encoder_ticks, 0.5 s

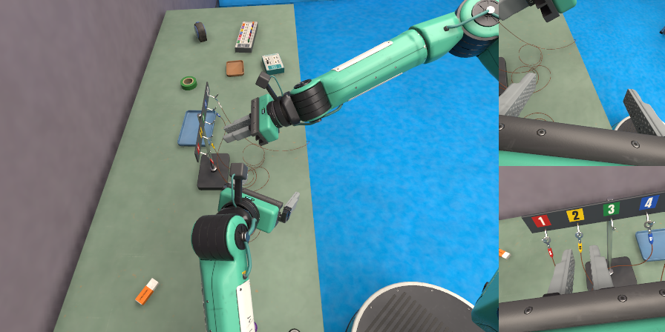R joints 111 4 -112 79 -119 23 62, 739 198 230, 62 64 -45, 72 -69 0, 20. L joints 45 57 -21 113 -75 73 -26, 562 242 224, 29 -80 -53, -94 -35 1, 110. Torso joints 564. Camera 284 502 816, 47 -37 -80, -68 -73 -7
3311,2099,773,2943,692,2310,2751,20,2563,2691,1813,3337,1197,2878,1750,110,564

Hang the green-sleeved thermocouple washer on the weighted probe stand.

3369,2254,756,3019,1125,2326,2285,89,2564,2690,1813,3335,1197,2879,1749,110,564
